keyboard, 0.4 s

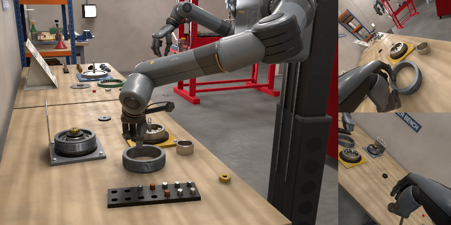R -31 225 1639, 0 100 1, -89 0 -47, 17, tips 17 30 124, 25 63 125, 6 63 125, -13 40 67. L -90 406 942, -1 100 1, 22 2 -98, 10, tips 17 -28 107, 26 -64 109, 6 -44 75, -13 -41 67. Camera 492, 0 30 95, 100 0 0

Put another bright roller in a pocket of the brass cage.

R> x1 L> d7 f17 s85 e6 x1
